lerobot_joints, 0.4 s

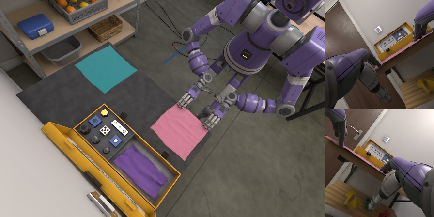R joints 26 31 -68 104 -73 -67 103, 403 -71 771, 71 -1 -71, 71 -1 71, 96, tips 15 -12 123, 21 106 124, 4 105 125, -13 107 122. L joints 25 37 -67 106 -76 -65 106, 399 96 780, 73 -2 -68, -68 1 -73, 94, tips 15 12 123, 19 -87 127, 4 -106 125, -13 -107 122. Torso joints 449. Base. Camera 952 -25 1663, -44 -13 -89, -64 74 21
{"right_j1.pos": 26.4, "right_j2.pos": 31.4, "right_j3.pos": -68.1, "right_j4.pos": 103.5, "right_j5.pos": -73.4, "right_j6.pos": -66.6, "right_j7.pos": 102.5, "right_grip.pos": 100, "right_thumb_x.pos": 14.8, "right_thumb_y.pos": -12.3, "right_thumb_z.pos": 123.0, "right_index_x.pos": 21.0, "right_index_y.pos": 106.2, "right_index_z.pos": 124.0, "right_middle_x.pos": 3.9, "right_middle_y.pos": 104.9, "right_middle_z.pos": 125.4, "right_ring_x.pos": -12.8, "right_ring_y.pos": 106.9, "right_ring_z.pos": 121.5, "left_j1.pos": 25.0, "left_j2.pos": 36.7, "left_j3.pos": -67.2, "left_j4.pos": 106.4, "left_j5.pos": -75.8, "left_j6.pos": -64.8, "left_j7.pos": 106.4, "left_grip.pos": 97, "left_thumb_x.pos": 14.8, "left_thumb_y.pos": 12.0, "left_thumb_z.pos": 122.6, "left_index_x.pos": 18.9, "left_index_y.pos": -87.0, "left_index_z.pos": 127.4, "left_middle_x.pos": 3.8, "left_middle_y.pos": -105.9, "left_middle_z.pos": 125.4, "left_ring_x.pos": -12.8, "left_ring_y.pos": -107.2, "left_ring_z.pos": 121.7, "t1.pos": 449.0, "forward.pos": 0.0, "left.pos": 0.0, "turn_left.pos": 0.0}

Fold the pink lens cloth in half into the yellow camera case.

{"right_j1.pos": 26.1, "right_j2.pos": 31.2, "right_j3.pos": -68.2, "right_j4.pos": 103.0, "right_j5.pos": -74.0, "right_j6.pos": -66.6, "right_j7.pos": 103.1, "right_grip.pos": 100, "right_thumb_x.pos": 14.7, "right_thumb_y.pos": -12.6, "right_thumb_z.pos": 122.6, "right_index_x.pos": 20.9, "right_index_y.pos": 106.5, "right_index_z.pos": 124.2, "right_middle_x.pos": 3.9, "right_middle_y.pos": 106.9, "right_middle_z.pos": 125.4, "right_ring_x.pos": -12.8, "right_ring_y.pos": 106.7, "right_ring_z.pos": 121.6, "left_j1.pos": 25.7, "left_j2.pos": 36.0, "left_j3.pos": -66.6, "left_j4.pos": 104.4, "left_j5.pos": -73.7, "left_j6.pos": -63.6, "left_j7.pos": 106.2, "left_grip.pos": 99, "left_thumb_x.pos": 14.7, "left_thumb_y.pos": 12.1, "left_thumb_z.pos": 122.6, "left_index_x.pos": 22.8, "left_index_y.pos": -99.5, "left_index_z.pos": 126.2, "left_middle_x.pos": 3.7, "left_middle_y.pos": -106.0, "left_middle_z.pos": 125.3, "left_ring_x.pos": -12.6, "left_ring_y.pos": -106.4, "left_ring_z.pos": 121.6, "t1.pos": 448.6, "forward.pos": 0.5, "left.pos": 0.0, "turn_left.pos": 0.0}
